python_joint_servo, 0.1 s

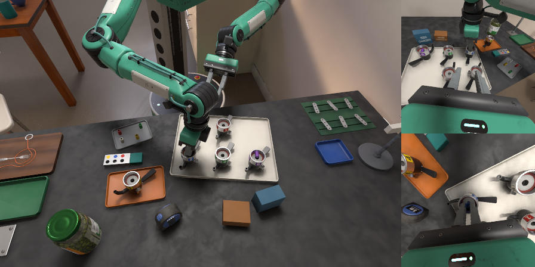R joints 58 59 -56 71 65 -96 -15, 619 -590 72, -8 -16 -98, -38 92 -11, 11. L joints 70 -14 -87 72 -137 34 30, 552 -400 150, 31 -81 -50, -93 -37 1, 34. Torso joints 583. Camera 902 -853 655, -41 46 -79, 74 67 0
right.servo_j([1.015, 1.032, -0.985, 1.248, 1.133, -1.669, -0.261])
right.gripper.move(0.011)
left.servo_j([1.214, -0.236, -1.525, 1.255, -2.384, 0.598, 0.520])
left.gripper.move(0.034)
torso.move(0.583)

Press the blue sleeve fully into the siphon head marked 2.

right.servo_j([1.014, 1.033, -0.984, 1.247, 1.133, -1.667, -0.262])
right.gripper.move(0.000)
